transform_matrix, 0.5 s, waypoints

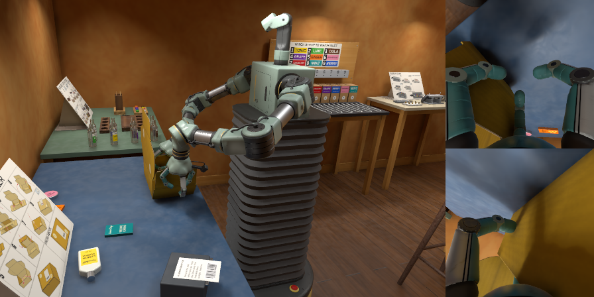R 565 -136 33, 66 5 -75, -7 100 0, 6, tips 0 -14 131, 5 7 131, -6 7 130. L 505 213 86, 1 -17 -99, -6 98 -17, 44, tips 0 30 133, 26 -15 132, -26 -15 133. Base. Camera 692 1283 660, -29 -89 -35, -95 30 5
right matrix: -0.747 -0.066 0.661 0.565 -0.047 0.998 0.047 -0.136 -0.663 0.004 -0.749 0.033; gripper: 0.006; thumb: 0.000 -0.014 0.131; index: 0.005 0.007 0.131; middle: -0.006 0.007 0.130
left matrix: -0.998 -0.061 0.010 0.505 -0.062 0.983 -0.172 0.213 0.000 -0.172 -0.985 0.086; gripper: 0.044; thumb: 0.000 0.030 0.133; index: 0.026 -0.015 0.132; middle: -0.026 -0.015 0.133
base: 0.000 0.000 0.000

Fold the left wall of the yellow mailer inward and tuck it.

right matrix: -0.744 -0.055 0.665 0.565 -0.043 0.998 0.035 -0.136 -0.666 -0.003 -0.746 0.027; thumb: -0.001 0.005 0.116; index: -0.006 -0.015 0.115; middle: 0.012 -0.006 0.111
left matrix: -0.998 -0.060 0.009 0.509 -0.061 0.983 -0.172 0.141 0.001 -0.172 -0.985 0.087; index: 0.026 -0.015 0.133
